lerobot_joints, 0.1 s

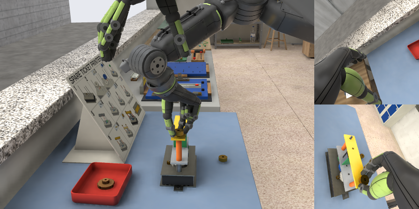R joints 112 13 -136 67 124 -102 172, 503 -212 155, -1 0 -100, -70 -71 0, 19, tips 16 29 124, 24 62 125, 7 63 125, -10 43 56, -22 42 51. L joints 111 21 -73 80 -107 98 -124, 551 67 410, 0 0 -100, -100 0 0, 96, tips 15 12 123, 21 -106 124, 4 -106 125, -13 -107 122, -28 -104 102. Torso joints 416. Base. Camera 503 619 513, 6 -94 -33, -100 -5 -3
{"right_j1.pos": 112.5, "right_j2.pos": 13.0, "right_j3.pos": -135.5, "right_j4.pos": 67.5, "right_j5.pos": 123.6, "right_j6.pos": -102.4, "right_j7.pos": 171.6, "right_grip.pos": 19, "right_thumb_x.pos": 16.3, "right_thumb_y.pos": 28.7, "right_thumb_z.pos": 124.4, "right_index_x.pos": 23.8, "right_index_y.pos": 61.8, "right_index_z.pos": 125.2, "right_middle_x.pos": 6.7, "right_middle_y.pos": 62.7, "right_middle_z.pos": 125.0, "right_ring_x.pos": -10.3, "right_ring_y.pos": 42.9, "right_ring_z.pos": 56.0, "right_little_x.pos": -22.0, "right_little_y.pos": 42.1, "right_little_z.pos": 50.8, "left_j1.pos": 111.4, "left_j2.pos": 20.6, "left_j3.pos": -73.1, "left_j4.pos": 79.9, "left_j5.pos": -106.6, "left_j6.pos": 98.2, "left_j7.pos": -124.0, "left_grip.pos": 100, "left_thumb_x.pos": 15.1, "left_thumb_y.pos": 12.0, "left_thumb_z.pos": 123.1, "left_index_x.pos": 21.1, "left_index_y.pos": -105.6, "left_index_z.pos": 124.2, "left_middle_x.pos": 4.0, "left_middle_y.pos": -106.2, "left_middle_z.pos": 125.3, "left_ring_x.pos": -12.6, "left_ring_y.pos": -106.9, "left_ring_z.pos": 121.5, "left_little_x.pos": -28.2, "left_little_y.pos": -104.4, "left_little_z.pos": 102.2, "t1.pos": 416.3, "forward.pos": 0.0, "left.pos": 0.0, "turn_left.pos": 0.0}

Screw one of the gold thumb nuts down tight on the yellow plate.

{"right_j1.pos": 115.1, "right_j2.pos": 14.4, "right_j3.pos": -134.8, "right_j4.pos": 76.4, "right_j5.pos": 115.0, "right_j6.pos": -98.3, "right_j7.pos": 162.6, "right_grip.pos": 26, "right_thumb_x.pos": 15.9, "right_thumb_y.pos": 24.8, "right_thumb_z.pos": 124.4, "right_index_x.pos": 23.3, "right_index_y.pos": 66.5, "right_index_z.pos": 125.2, "right_middle_x.pos": 6.7, "right_middle_y.pos": 67.8, "right_middle_z.pos": 125.0, "right_ring_x.pos": -10.6, "right_ring_y.pos": 42.4, "right_ring_z.pos": 55.8, "right_little_x.pos": -21.6, "right_little_y.pos": 42.1, "right_little_z.pos": 50.7, "left_j1.pos": 111.4, "left_j2.pos": 20.6, "left_j3.pos": -73.1, "left_j4.pos": 79.9, "left_j5.pos": -106.6, "left_j6.pos": 98.2, "left_j7.pos": -124.0, "left_grip.pos": 100, "left_thumb_x.pos": 15.0, "left_thumb_y.pos": 12.0, "left_thumb_z.pos": 123.1, "left_index_x.pos": 21.1, "left_index_y.pos": -105.6, "left_index_z.pos": 124.2, "left_middle_x.pos": 4.0, "left_middle_y.pos": -106.2, "left_middle_z.pos": 125.3, "left_ring_x.pos": -12.6, "left_ring_y.pos": -106.9, "left_ring_z.pos": 121.5, "left_little_x.pos": -28.2, "left_little_y.pos": -104.4, "left_little_z.pos": 102.2, "t1.pos": 416.4, "forward.pos": 0.0, "left.pos": 0.0, "turn_left.pos": 0.0}
